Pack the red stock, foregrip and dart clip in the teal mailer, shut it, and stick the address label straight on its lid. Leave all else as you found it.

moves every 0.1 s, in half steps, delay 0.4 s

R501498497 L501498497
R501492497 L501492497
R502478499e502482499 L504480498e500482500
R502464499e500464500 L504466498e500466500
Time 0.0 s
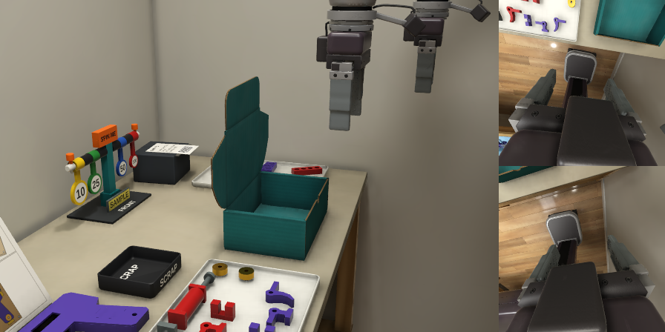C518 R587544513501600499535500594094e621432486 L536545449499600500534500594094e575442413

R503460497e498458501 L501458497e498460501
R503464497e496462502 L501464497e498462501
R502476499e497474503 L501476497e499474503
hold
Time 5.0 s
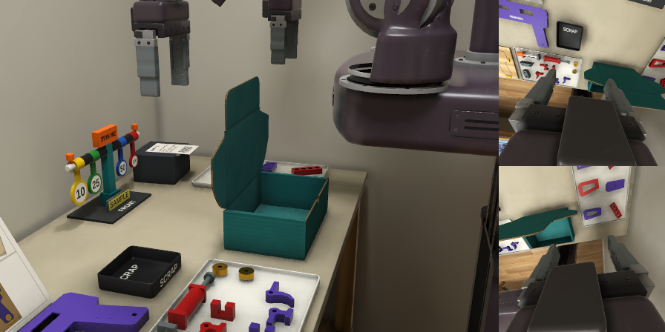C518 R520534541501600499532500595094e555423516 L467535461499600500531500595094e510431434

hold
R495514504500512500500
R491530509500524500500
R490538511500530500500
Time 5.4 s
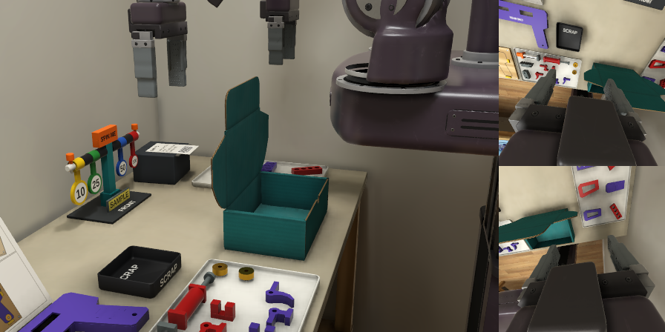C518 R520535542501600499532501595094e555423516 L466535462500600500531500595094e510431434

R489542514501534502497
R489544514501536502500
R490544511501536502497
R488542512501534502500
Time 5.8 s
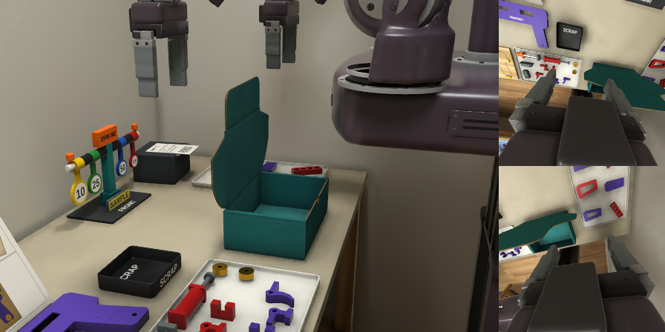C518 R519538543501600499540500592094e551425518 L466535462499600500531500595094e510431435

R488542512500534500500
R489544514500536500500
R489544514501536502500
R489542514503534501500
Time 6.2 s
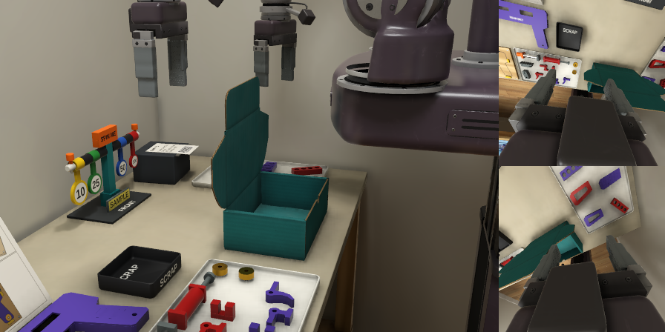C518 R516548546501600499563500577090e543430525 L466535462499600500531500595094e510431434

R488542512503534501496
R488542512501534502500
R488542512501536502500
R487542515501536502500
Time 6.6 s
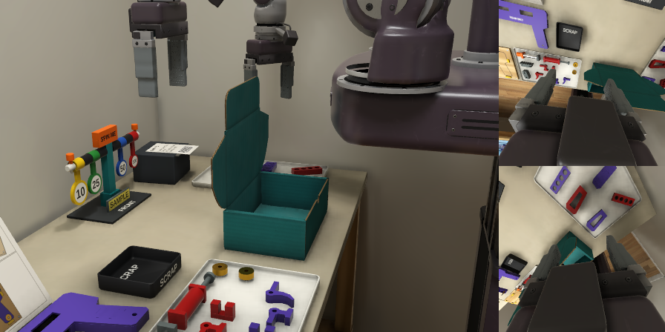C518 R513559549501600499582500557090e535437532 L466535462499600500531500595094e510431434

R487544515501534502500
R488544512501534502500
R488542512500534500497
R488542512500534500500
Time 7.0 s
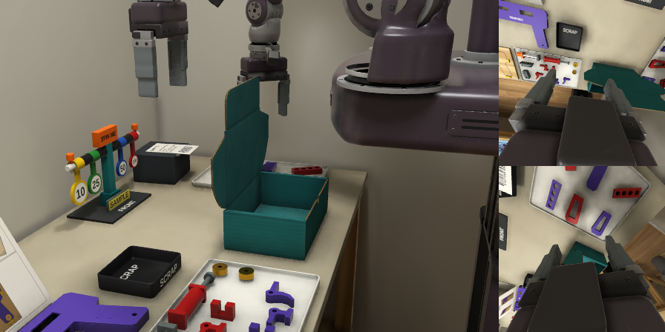C518 R510569552500600499594500533086e529446537 L466535462499600500531500595094e510431434

R488542512503534501500
R490538511503532501500
R492530510501526502500
R496516506501516502500
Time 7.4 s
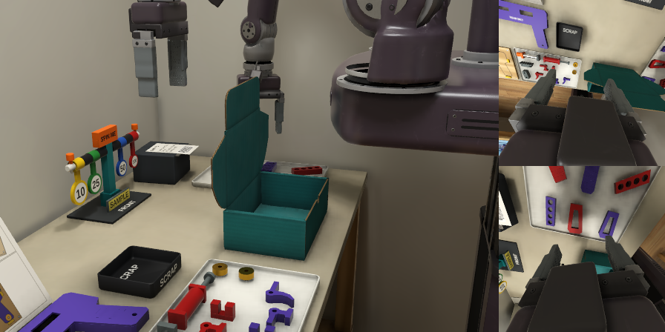C518 R507579556500600499600500506083e524455542 L466535462499600500531500595094e510431434

hold
hold
hold
hold
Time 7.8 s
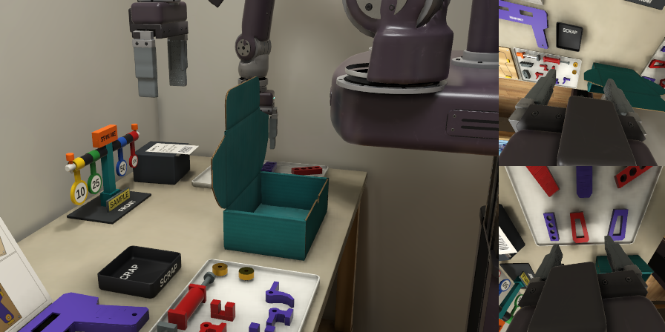C518 R504588559500600500598500482083e520464545 L466535462499600500531500595094e510431434

hold
R501496497
hold
hold
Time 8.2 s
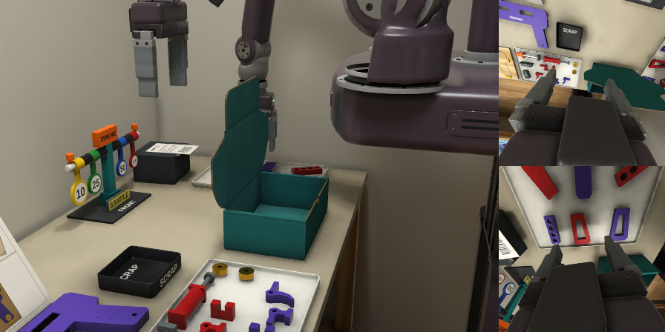C518 R504588559500600500598500480083e520464545 L466535462500600500531500595094e510431434

hold
R499530498500500500480
R496562500500500500473
R496576500
R497574499
R500560500
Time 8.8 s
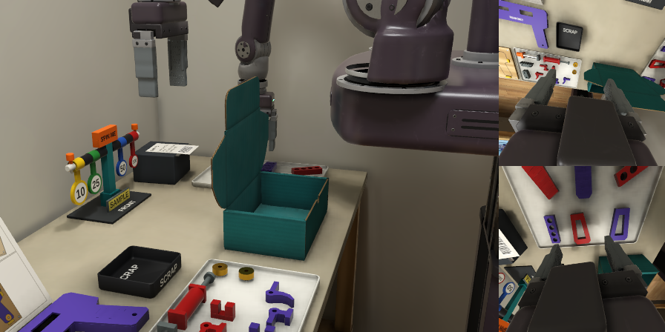C518 R504589559500600500598500480080e519466546 L466535462499600500531500595094e510431434

R504542498
R503522497
hold
hold
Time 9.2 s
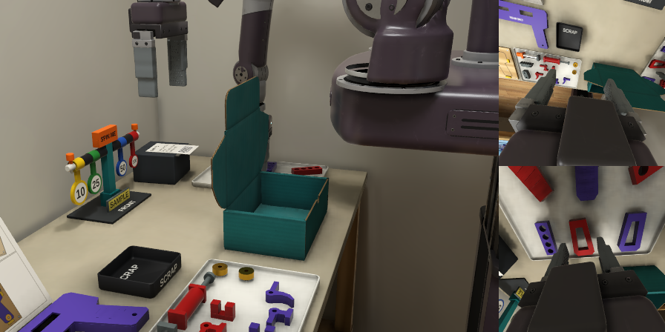C518 R503604559500600500598500480056e516478548 L466535462499600500531500595094e510431434

R501496497500500500460
R502498499500500500460
R502498499500500500460
R502498499500500500490
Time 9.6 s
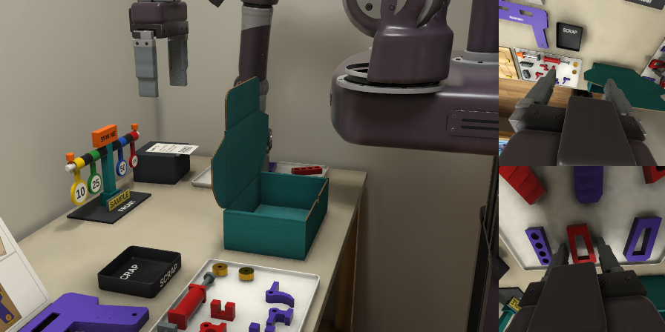C518 R503610559500600500598500480056e515484549 L466535462499600500531500595094e510431434

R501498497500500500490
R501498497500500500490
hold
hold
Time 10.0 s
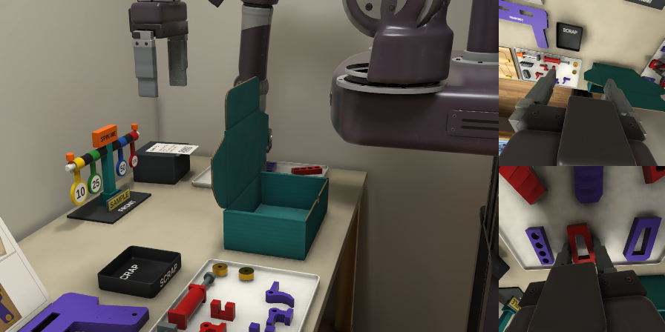C518 R503610559500600500598500480043e515484549 L466535462500600500531500595094e510431434

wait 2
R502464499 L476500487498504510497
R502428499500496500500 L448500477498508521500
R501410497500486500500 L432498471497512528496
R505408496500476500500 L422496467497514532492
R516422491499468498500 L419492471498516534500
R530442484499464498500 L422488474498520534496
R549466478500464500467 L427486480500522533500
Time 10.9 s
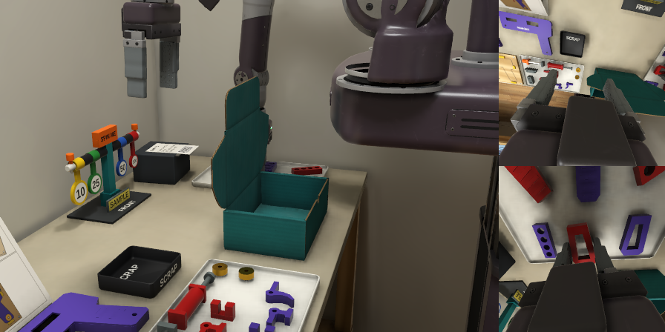C518 R503602559500600500598500481043e516477548 L460536460492600499534503594091e509431434

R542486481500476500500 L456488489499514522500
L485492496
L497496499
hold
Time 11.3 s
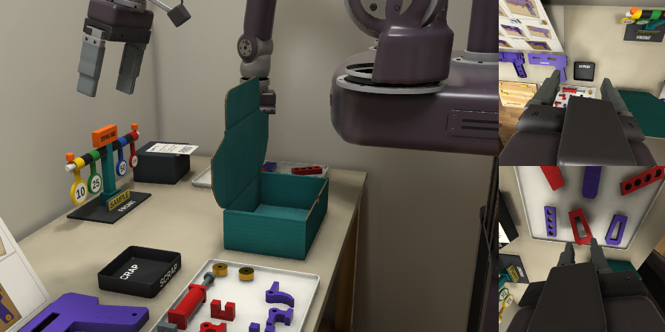C518 R507585557499600500600501507032e523459544 L441534453466594500545516588079e506432431

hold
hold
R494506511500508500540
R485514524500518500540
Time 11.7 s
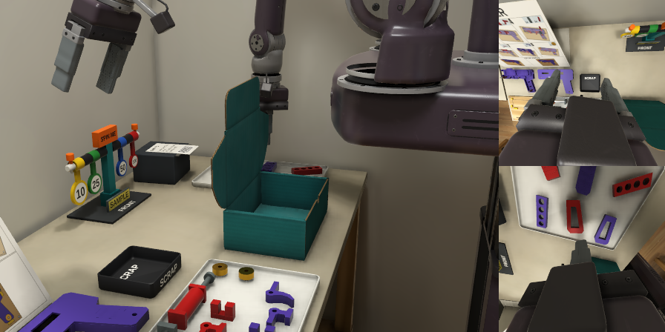C518 R511584555499600500599501514000e524459544 L437533452460592501547519586079e506433430

R482516528500522500540
R484514527500520500540
R490508516500512500539
hold
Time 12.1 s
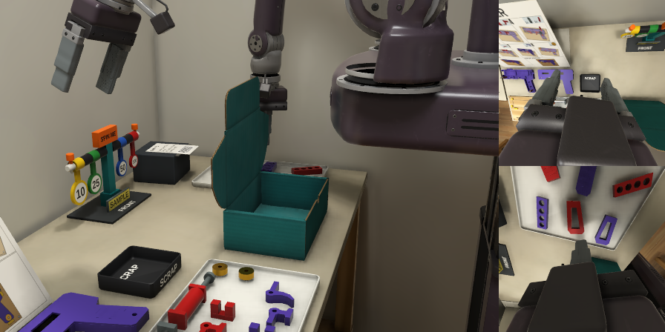C518 R510585556500600500599500512003e524460545 L437533452460592501547519586079e506433430

hold
hold
R502498499
hold
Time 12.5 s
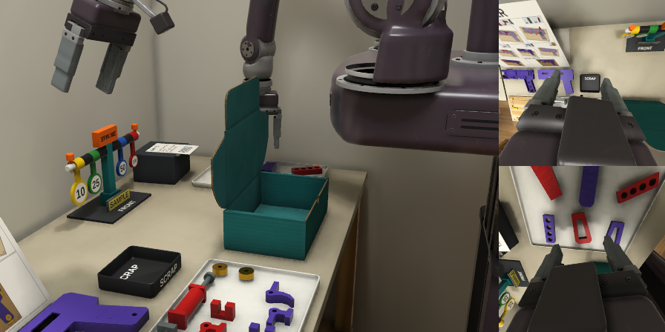C518 R506588562500600499600500498082e522464548 L437533453460592501547519586079e506433430

R502516499502498499481
R502546499
R500570500501500502489
R500576500501500502500
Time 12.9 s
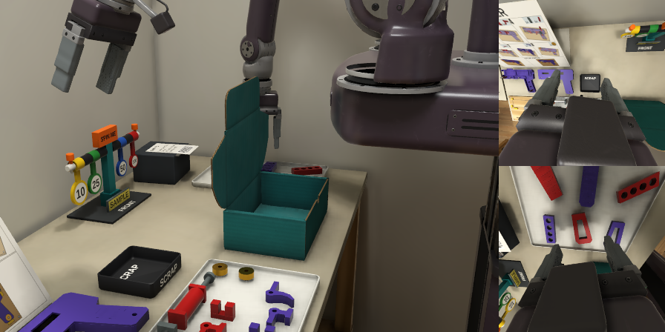C518 R507588562500600500600500498082e522464548 L437533452460592501547519586079e506433430

R500568500
R502552499
R502532499
R501512497
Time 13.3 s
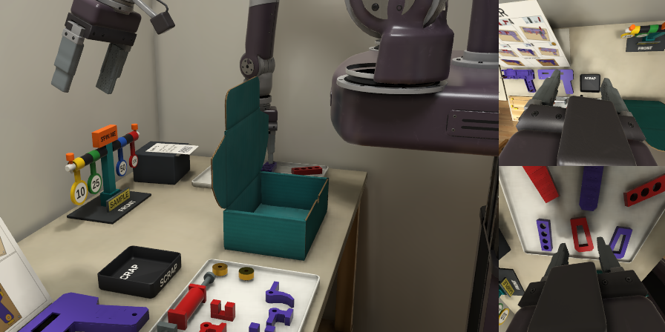C518 R507602562500600500600500499056e519477551 L437533452460592501547519586079e506433430

hold
hold
hold
R502498499500500500460
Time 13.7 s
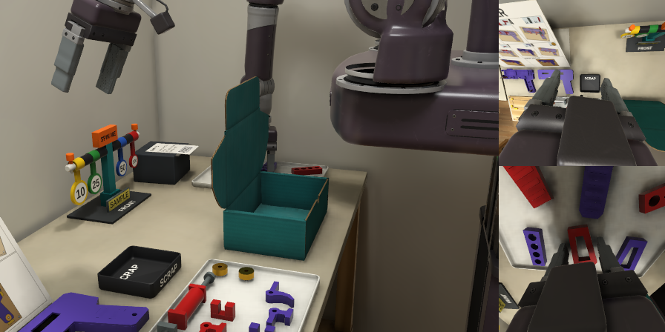C518 R507610562500600500600500499056e517484552 L437533452460592501547519586079e506433430

R502498499500500500460
R502498499500500500460
R501498497500500500490
R501498497500500500490
R502498499500500500490
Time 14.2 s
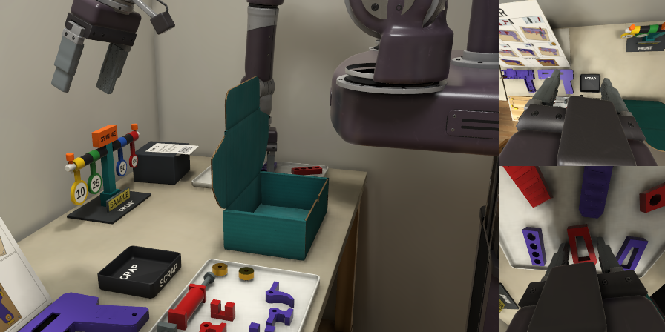C518 R507610562500600500600500499043e517484552 L437533452460592501547519586079e506433430

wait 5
R501464497 L482494495501506508497
R501428497500496500500 L464488492501514517500
R503408497500488500500 L455484492501520522500
R507404497500478500500 L449480494502526523492
R523416492499470498500 L453480497502528523500
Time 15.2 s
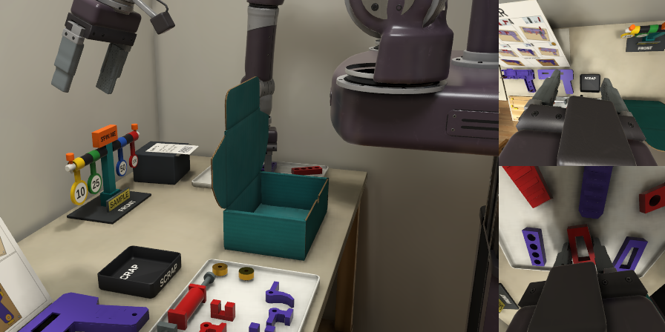C518 R507610562500600500600500499042e517484552 L437533452460592501547519586079e506433430

R545438488499466498500 L459482501504530523495
R573466482499464498500 L468482506505532520500
R592488476500464500500 L475482509506532517496
R588498467500464500500 L485486511507532515500
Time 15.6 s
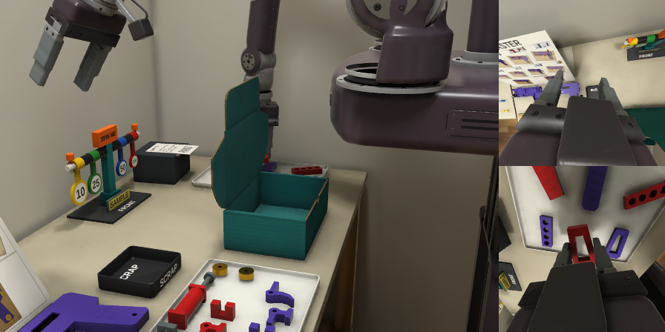C518 R507592562499600501600501508042e521467549 L427530452448585509556526578068e505433428

R573500454499464498500e517494512 L496490511505534511496e491502489
R544500436499464498500 L506494508506536508500e487504482
R513500422502464499500 L513496509507536506495e485504482
R489500408500464500500 L521500508507536501500e487504482
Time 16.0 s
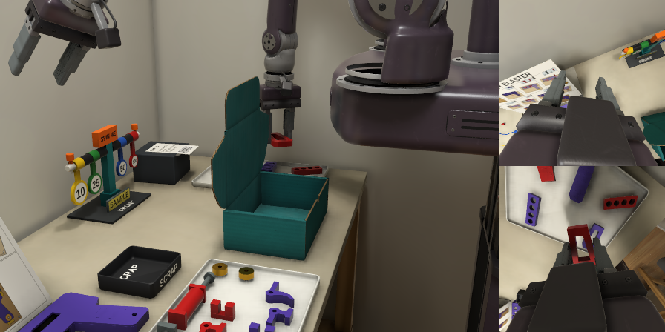C518 R521584558499600501594500535042e530458549 L419527453440576525569533564059e500432426

R474500400498466501500 L528504505505536498496e489506481
R468500396498466501500 L538504502506534495500e489504481
R468500396498464501500 L547504501506534495496
R471500397498464501500 L554506498506536493500
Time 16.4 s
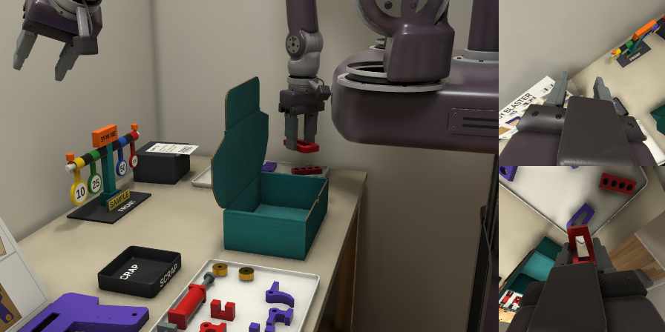C518 R531584543500600501578499562042e526457543 L421526456446571546583536542050e497433421

R469500398496466502500 L558508493506536489496
R468500396496466502500 L563508489504534485500
R469508402498466501500 L566508486504532485496
R476538423497474499500 L568506480503532483500
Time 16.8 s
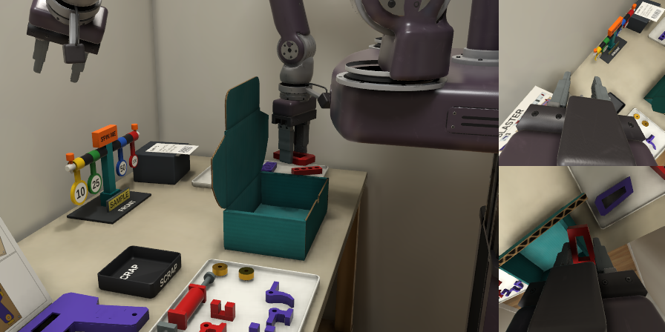C518 R524585521500600502559498581042e513458519 L430527457463570561593531520042e495434417

R484570450496482500500 L573504476504532480496
R492586477 L574504473504530479500
R498588495 L572502470501528478500
R500570500 L562498472500524480500
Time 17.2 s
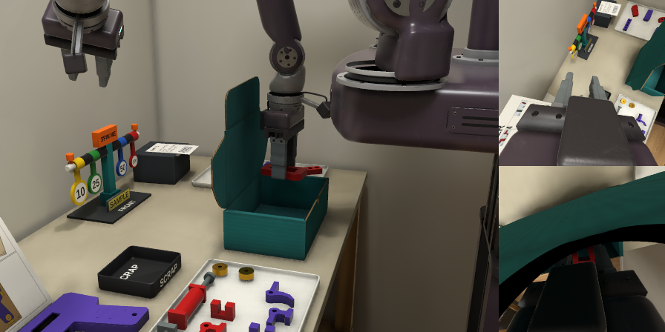C518 R517587499500600502536498593042e509462496 L444529454488571570598520496034e494435413

R501548502 L549496478500518485500
R503524501 L529498487500510491500
L512500497499504498497
L503498503500502500497
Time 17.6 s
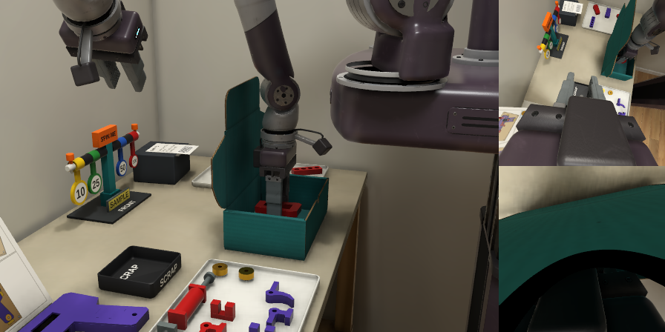C518 R515603495500600500531500595042e504477493 L457530448512569571597507477030e493435410

L502498504500502500497
hold
hold
hold
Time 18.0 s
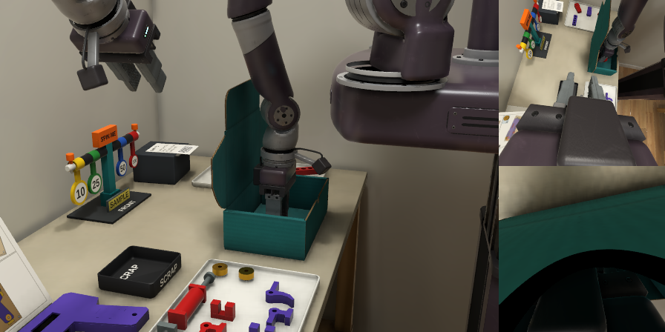C518 R515610495500600500531500595042e503484493 L464530444523568570595500469027e493436408

hold
hold
L503498503
R503500503 L504498505
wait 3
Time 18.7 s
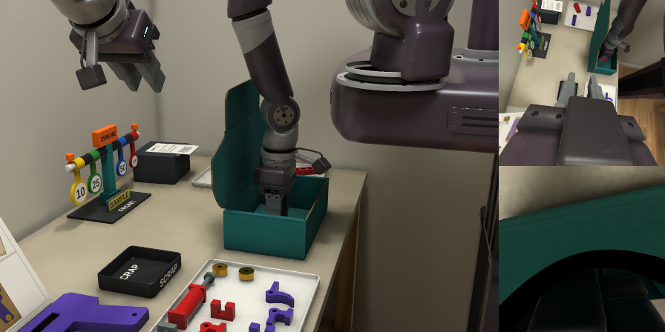C518 R515610495500600500531500595042e503484493 L464530445523568569595500468027e492436408

R501498502500500500510
R501498502500500500508
hold
hold
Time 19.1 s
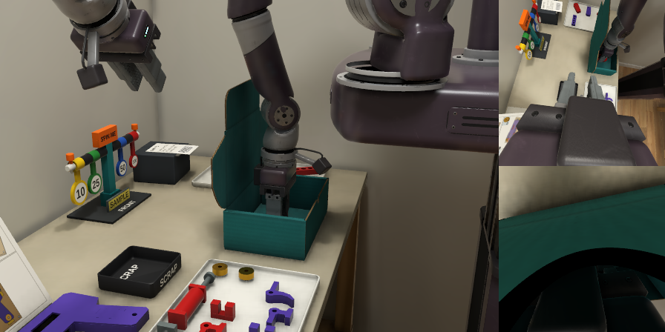C518 R516610495500600500531500595042e503484493 L464530445523568569595500468027e493436409

R503482501
R503450501
R503422501 L503498501
R503406501
R506412519500506500500
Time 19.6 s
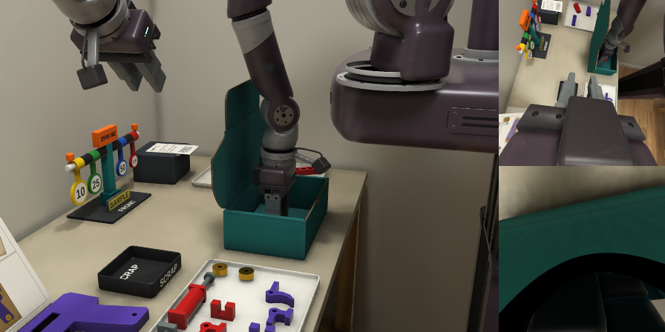C518 R515610495500600500531500595050e503484493 L464530445523568569595500468027e492436409

R517432552500514500500
R525458579500520500504
R529482594502526499500
R532496600502528499500
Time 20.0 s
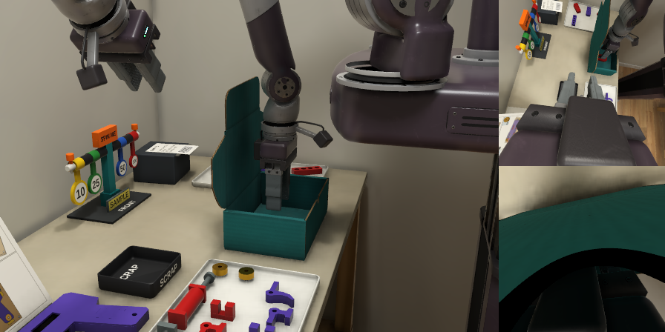C518 R516592496499600500532500595050e509463496 L464530445523568570595500468027e492436409

R534498601502528499500
R534498601502530499504
R534498601502530499500
R526498602503530501503
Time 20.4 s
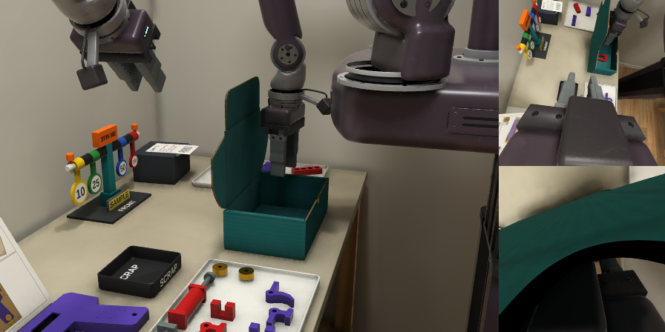C518 R520584510500600500545501589054e512458511 L464530445523568570595500468027e492436409

R513500602504530498500
R492502600504530498500
R468502594502530499500
R449504587502530499504e494512536 Le500502500
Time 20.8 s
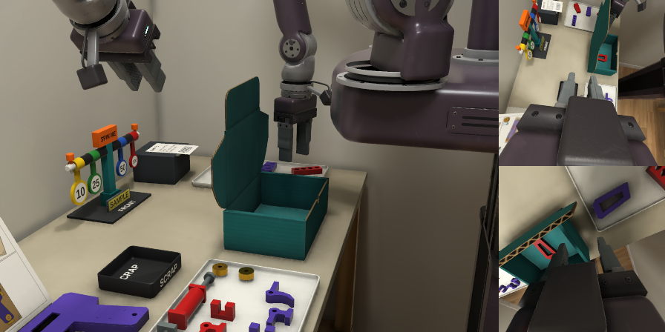C518 R528584534499600499566501576061e525457541 L464530445523568569595500468027e492436408

R440506582501530502500
R439506580501530502500
R439504580503528501500
R439504580503528501505
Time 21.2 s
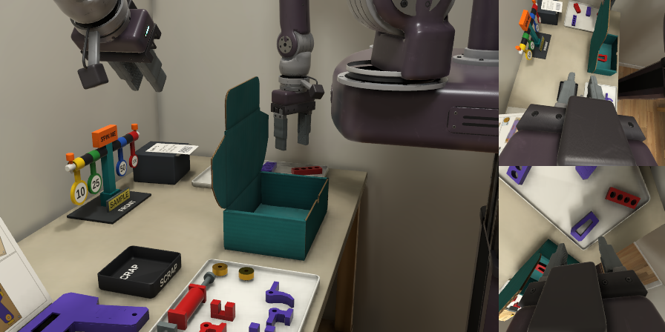C518 R525585553500600500579500561061e529458548 L464530445523568569595500468027e492436408

R439506580501528502500
R441506575501526502500
R448504565502524499500
R464502547502516499500
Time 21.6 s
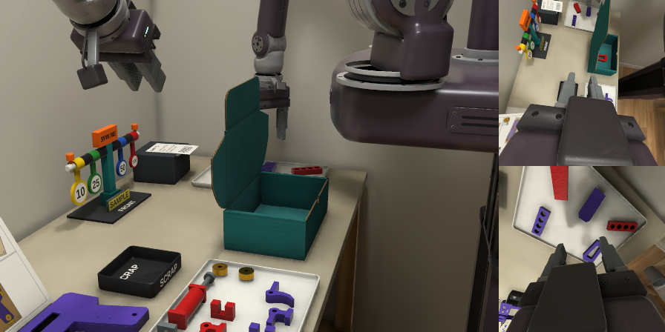C518 R512586571500600500591500542065e526463554 L464530445523568569595500468027e493436409

R485500520
R499498503501502502500
hold
hold
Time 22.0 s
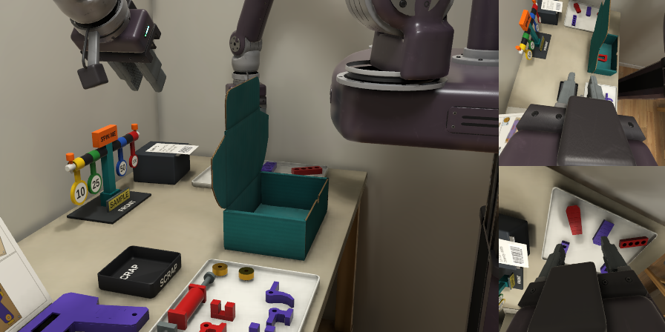C518 R499588588500600499598500522070e523472559 L464530445523568569595500468027e493436409

hold
hold
R499498498
hold
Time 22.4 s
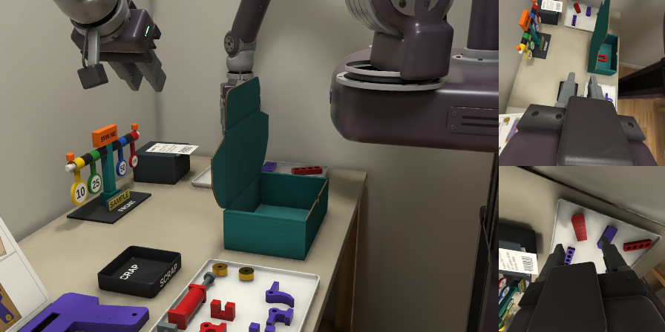C518 R497588591500600500598500519070e523474560 L464530445523568569595500468027e493436409

R501498497
hold
hold
R499530498501500502482
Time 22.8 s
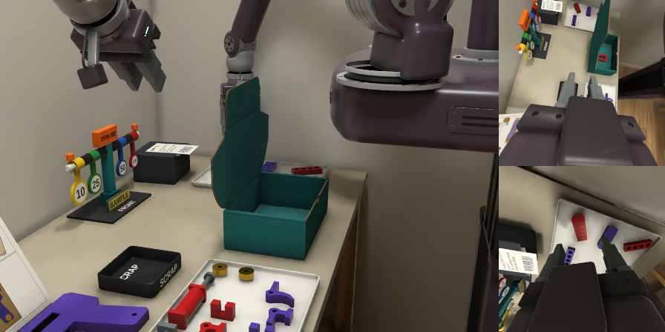C518 R496588591500600500598500519070e523474559 L464530445523568569595500468027e493436409

R497562499501498502475
R496576502
R498574501
R500560500
R502542499
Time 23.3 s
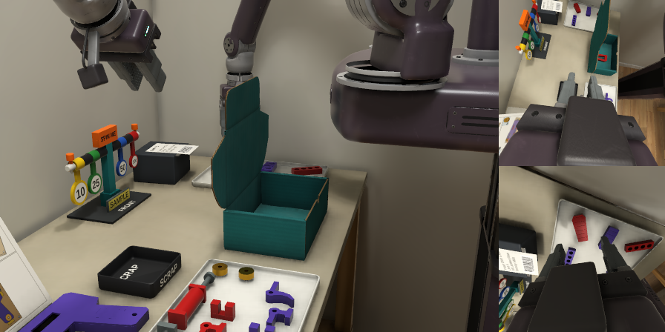C518 R496593590499600500598501519050e522480560 L464530445523568569595500468027e493436409

R503522497
R501506497502500499500
hold
hold
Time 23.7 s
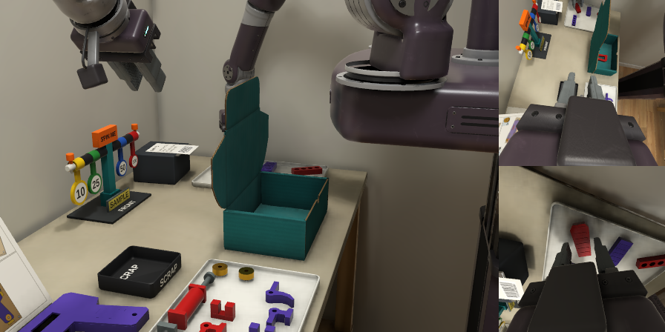C518 R495607591500600500598500520045e521491562 L464530445523568569595500468027e493436409

hold
R502498499500500500460
R502498499500500500460
R502496499501500502466
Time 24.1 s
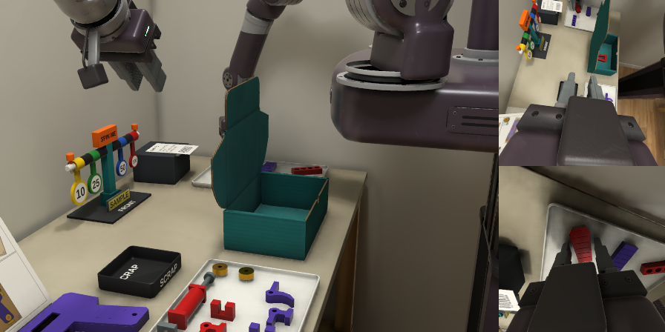C518 R495610591500600500598500520045e520494561 L464530445523568569595500468027e493436408

hold
R502498499500500500500
hold
hold
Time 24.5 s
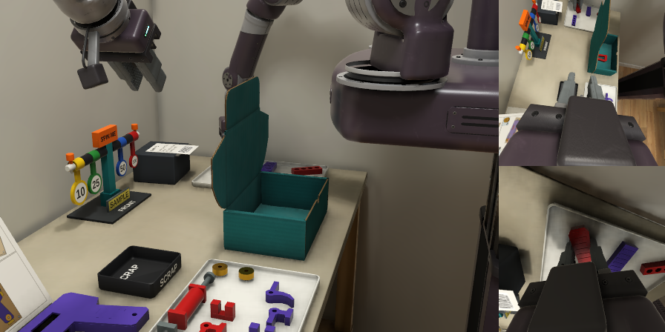C518 R495610591500600500598500520031e520494561 L464530445523568569595500468027e493436408

R503466497
R508434490500496500500
R526432464500486500500
R545446440499478498500
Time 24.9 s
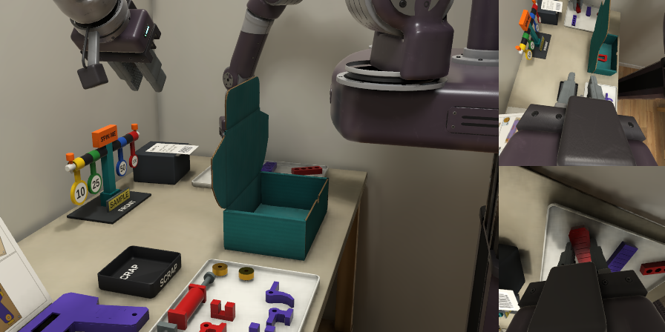C518 R495610591500600500598500520031e520494562 L464530445523568569595500468027e493436408

R556460424499472498500
R560470418497468499500
R562474417497468499500
R562474417499468498500
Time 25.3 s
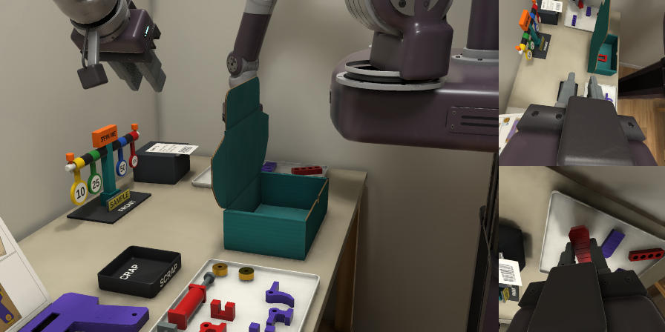C518 R500597584499600501596500529031e522478559 L464530445523568569595500468027e493436408

R561474416499466498500
R561476416499466498500
R560476414499466498500e500470476 Le500502500
R555476412499466498500
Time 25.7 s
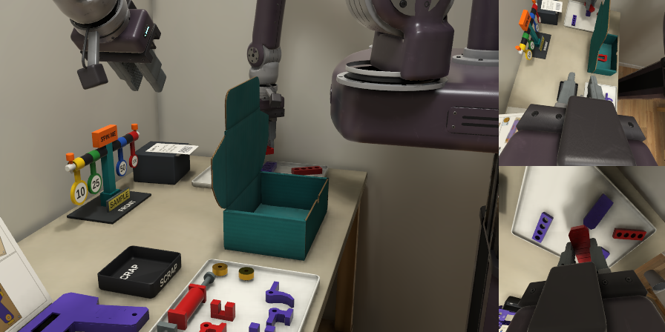C518 R513591566499600501586500551031e525466553 L464530445523568569595500468027e493436409

R535482407497466499500
R515488401498466501500
R493494398498466501500
R477498396498466501500
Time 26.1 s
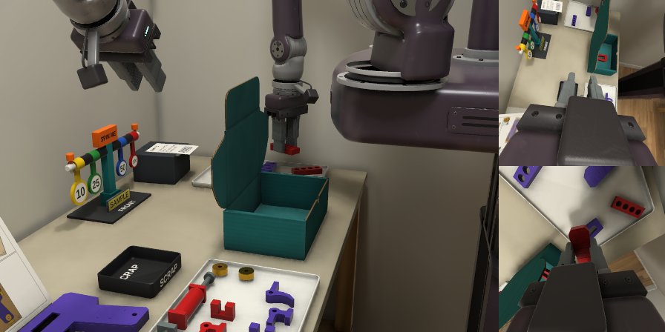C518 R526586547500600501570499572031e525458547 L464530445523568569595500468027e493436409

R471502397498468501500
R471510401498470501500
R479542424496476500500
R488572453496484500500
